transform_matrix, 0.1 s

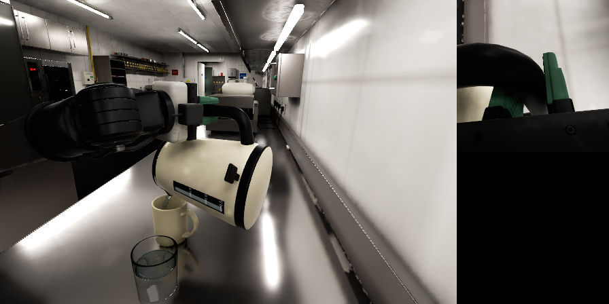R 637 -767 310, 98 21 -2, 3 -2 100, 23. Camera 389 -1144 358, 60 75 -28, 78 -62 2
matrix: -0.212 0.025 0.977 0.637 0.977 -0.017 0.212 -0.767 0.022 1.000 -0.021 0.310; gripper: 0.023

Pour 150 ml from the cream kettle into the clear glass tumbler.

matrix: -0.212 0.019 0.977 0.636 0.977 -0.001 0.212 -0.767 0.005 1.000 -0.018 0.312; gripper: 0.000
